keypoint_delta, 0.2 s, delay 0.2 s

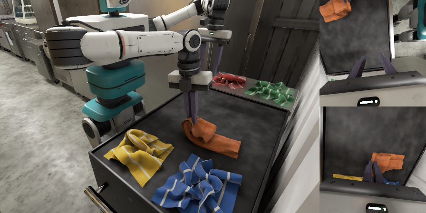R 113 361 499, 13 99 -9, 84 -16 -52, 6. L 211 275 752, -6 100 -7, -79 0 62, 57. Base. Camera 1382, 0 53 85, 100 0 0

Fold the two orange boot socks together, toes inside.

R500471500491500507483504511 L500500500 B500500500
